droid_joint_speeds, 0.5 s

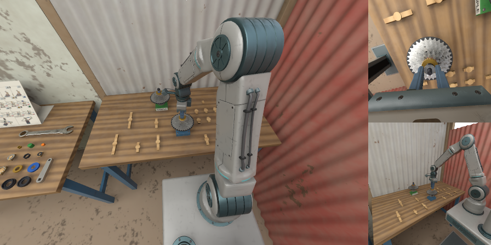R joints 1 21 15 116 -7 43 -61, 490 93 169, 1 2 -100, 98 -19 0, 25. Torso joints 568. Base. Head -7 52. Camera -2 141 732, 61 -7 -79, -12 -99 0

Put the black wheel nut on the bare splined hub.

[0.04, -0.06, 0.01, 0.01, 0.02, 0.04, -0.06, 0.66, 0.000, 0.000, 0.000, 0.000, 0.00, 0.00]
